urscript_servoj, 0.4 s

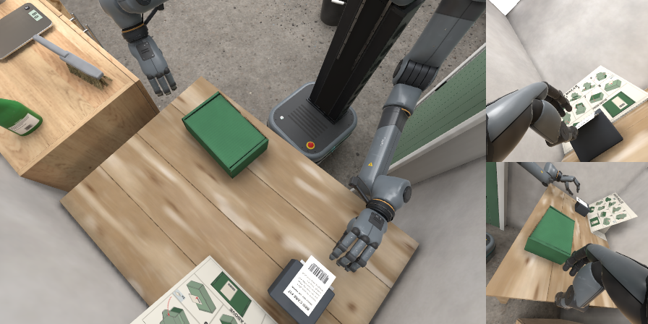R joints 44 28 -15 69 64 -90 -57, 655 -212 136, -3 -10 -99, 23 97 -10, 44, tips 16 17 123, 26 77 125, 6 77 124, -15 77 121. L joints 4 6 26 73 -41 26 43, 620 463 105, 86 12 -50, -50 -6 -86, 30, tips 17 -24 123, 26 -70 124, 6 -70 124, -15 -71 121. Torso joints 710. Base. Camera 783 318 754, -20 -27 -94, -76 65 -2
servoj([0.7719, 0.4878, -0.2575, 1.1956, 1.1137, -1.5677, -0.9956]) # right
rq_move(139) # right
set_thumb([0.016, 0.017, 0.123]) # right
set_index([0.026, 0.077, 0.125]) # right
set_middle([0.006, 0.077, 0.124]) # right
set_ring([-0.015, 0.077, 0.121]) # right
servoj([0.0629, 0.0976, 0.4460, 1.2686, -0.7129, 0.4460, 0.7561]) # left
rq_move(176) # left
set_thumb([0.017, -0.024, 0.123]) # left
set_index([0.026, -0.070, 0.124]) # left
set_middle([0.006, -0.070, 0.124]) # left
set_ring([-0.015, -0.071, 0.121]) # left
set_torso([0.710])
set_base([0.000, 0.000, 0.0000])

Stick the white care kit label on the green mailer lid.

servoj([0.7710, 0.4881, -0.2572, 1.1976, 1.1135, -1.5680, -0.9949]) # right
set_thumb([0.017, 0.017, 0.123]) # right
set_ring([-0.016, 0.077, 0.121]) # right
servoj([0.1524, 0.0948, 0.4850, 1.1257, -0.6745, 0.4889, 0.6686]) # left
set_thumb([0.017, -0.023, 0.124]) # left
set_index([0.026, -0.069, 0.125]) # left
set_middle([0.006, -0.069, 0.125]) # left
set_ring([-0.015, -0.070, 0.121]) # left
set_base([0.000, 0.000, 0.0003])
